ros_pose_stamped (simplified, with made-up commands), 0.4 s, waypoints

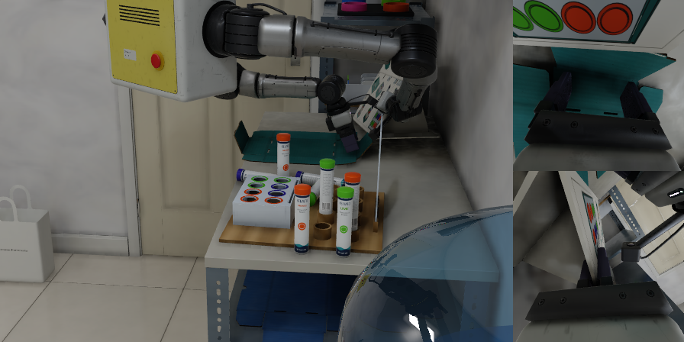R 612 -231 997, 61 74 -28, -58 66 48, 3. L 541 -158 890, 24 -29 -93, -78 -63 -1, 80. Base. Camera -1097 -1389 1528, 67 66 -34, 70 -71 0
right_pose: {position: {x: 0.6122, y: -0.2306, z: 0.9970}, orientation: {x: -0.141, y: 0.787, z: 0.387, w: 0.460}}
right_gripper: {position: 0.0030}
left_pose: {position: {x: 0.5414, y: -0.1582, z: 0.8903}, orientation: {x: 0.886, y: -0.424, z: 0.172, w: 0.079}}
left_gripper: {position: 0.0798}
base: {forward: 0.0000, left: 0.0000, turn_left: 0.000}

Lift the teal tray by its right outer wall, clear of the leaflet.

right_pose: {position: {x: 0.6121, y: -0.2309, z: 0.9959}, orientation: {x: -0.149, y: 0.787, z: 0.379, w: 0.463}}
right_gripper: {position: 0.0000}
left_pose: {position: {x: 0.5411, y: -0.1590, z: 0.8823}, orientation: {x: 0.885, y: -0.425, z: 0.171, w: 0.081}}
left_gripper: {position: 0.0799}
